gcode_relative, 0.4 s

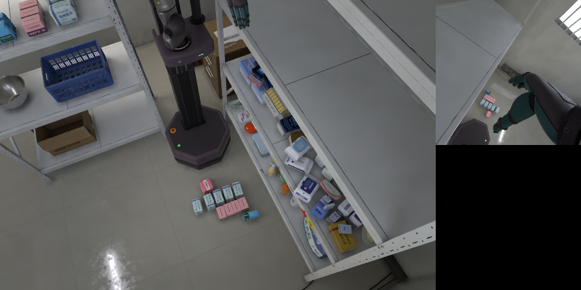R 324 239 1519, -10 7 -99, 100 -1 -10, 96, tips 15 -12 123, 21 106 124, 4 106 125, -13 107 122, -28 104 102. Camera 1296 -212 2365, -46 13 -88, 38 92 -6

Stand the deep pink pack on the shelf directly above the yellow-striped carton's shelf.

G91 G1 X49.6 Y23.8 Z-91.5 A10.8 B11.9 C-6.6 S96.0
